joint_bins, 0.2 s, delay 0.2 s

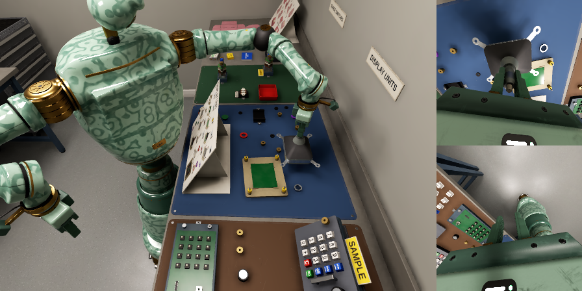R joints 92 83 -83 126 -126 115 -103, 340 -371 252, 0 0 -100, -95 -31 0, 25. L joints 97 60 -103 82 121 -96 72, 502 421 184, 0 1 -100, 37 -93 -1, 20. Torso joints 419. Base. Camera 841 -263 848, -55 44 -71, 67 74 -5

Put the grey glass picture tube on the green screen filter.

128 128 128 128 128 128 128 58 132 120 125 150 126 129 162 1 128 128 128 128
